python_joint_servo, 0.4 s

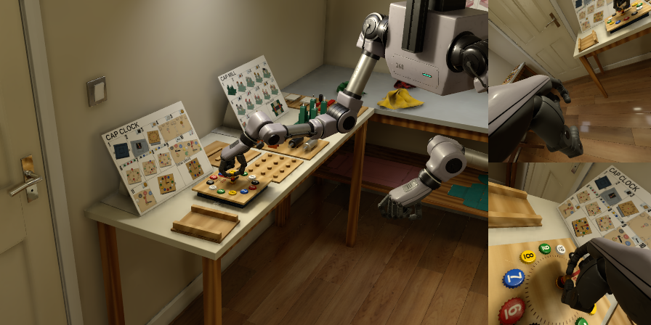R joints 16 4 79 -12 -62 28, 573 -347 60, 0 0 -100, 90 -43 0, 3, tips 15 33 108, 22 56 109, 5 45 62, -12 43 55, -28 40 50. L joints -9 39 127 45 -73 -7, 420 330 173, 0 0 -100, -87 50 0, 28, tips 16 -17 109, 24 -76 110, 5 -43 74, -11 -40 65, -27 -38 59. Torso joints 619. Base. Camera 1546 1363 1037, -47 -78 -42, -86 51 0
right.servo_j([0.281, 0.075, 1.379, -0.217, -1.079, 0.491])
right.gripper.move(0.003)
right.move_thumb(0.015, 0.033, 0.108)
right.move_index(0.022, 0.056, 0.109)
right.move_middle(0.005, 0.045, 0.062)
right.move_ring(-0.012, 0.043, 0.055)
right.move_little(-0.028, 0.040, 0.050)
left.servo_j([-0.156, 0.676, 2.208, 0.787, -1.269, -0.118])
left.gripper.move(0.028)
left.move_thumb(0.016, -0.017, 0.109)
left.move_index(0.024, -0.076, 0.110)
left.move_middle(0.005, -0.043, 0.074)
left.move_ring(-0.011, -0.040, 0.065)
left.move_little(-0.027, -0.038, 0.059)
torso.move(0.619)
base.move(0.000, 0.000, 0.000)

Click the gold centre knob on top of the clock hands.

right.servo_j([0.282, 0.075, 1.381, -0.215, -1.083, 0.490])
right.gripper.move(0.000)
right.move_thumb(0.016, 0.042, 0.104)
right.move_index(0.021, 0.048, 0.105)
left.move_thumb(0.016, -0.018, 0.108)
left.move_ring(-0.012, -0.040, 0.066)
